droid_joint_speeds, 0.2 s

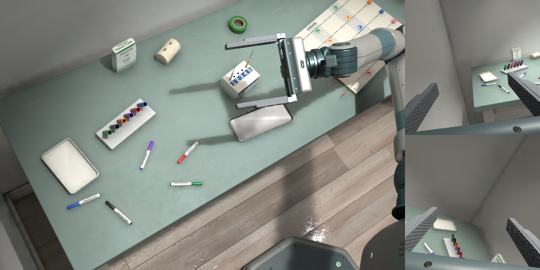R joints 2 81 22 139 -123 37 20, 563 -344 315, 91 41 -10, 41 -84 36, 128. L joints 26 39 12 123 -96 64 -16, 616 277 227, 69 -72 -9, -72 -69 -4, 128. Torso joints 547. Camera 645 231 1133, -4 -45 -89, -97 -21 15

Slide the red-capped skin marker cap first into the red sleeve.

[0.21, 0.01, -0.31, -0.11, 0.15, 0.02, -0.11, 0.00, 0.01, 0.00, 0.00, 0.00, 0.00, 0.00, 0.01, 0.00, -0.003]
